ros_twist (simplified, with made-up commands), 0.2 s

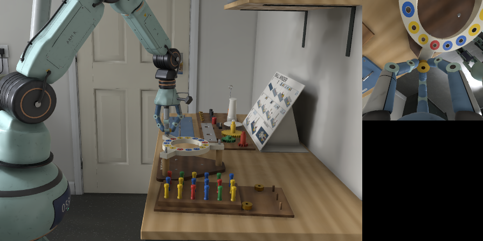R 337 326 112, 2 -1 -100, -91 -42 -2, 21, tips 0 -17 146, 17 10 146, -16 10 146. Base. Camera 350 -990 485, 2 97 -25, 100 -2 2

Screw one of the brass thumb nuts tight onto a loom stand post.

twist: {linear: {x: 0.000, y: 0.000, z: -0.028}, angular: {x: 0.00, y: 0.00, z: 0.00}}
gripper: {position: 0.006}
thumb: {thumb_x: 0.000, thumb_y: 0.000, thumb_z: 0.000}
index: {index_x: 0.000, index_y: 0.000, index_z: 0.000}
middle: {middle_x: 0.000, middle_y: 0.000, middle_z: 0.000}
cmd_vel: {linear: {x: 0.000, y: 0.000}, angular: {z: 0.00}}
